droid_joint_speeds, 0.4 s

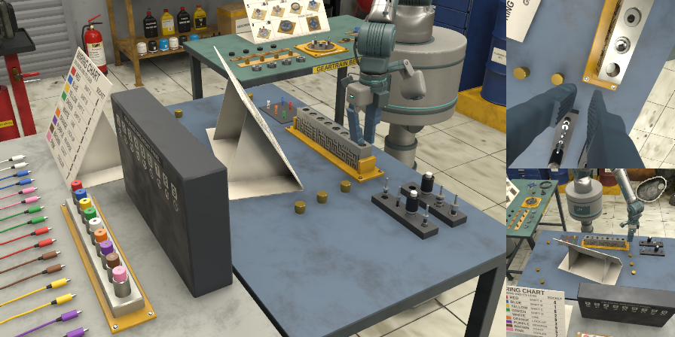R joints -40 52 79 0 50 -51, 536 416 125, -1 -1 -100, -100 -1 1, 20. Torso joints 305. Base. Camera 1341 1332 726, -40 -77 -50, -88 48 -2

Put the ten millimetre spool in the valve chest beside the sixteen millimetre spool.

[0.00, 0.00, 0.00, 0.00, 0.00, 0.00, 0.78, 0.000, -0.003, 0.166, 0.000]
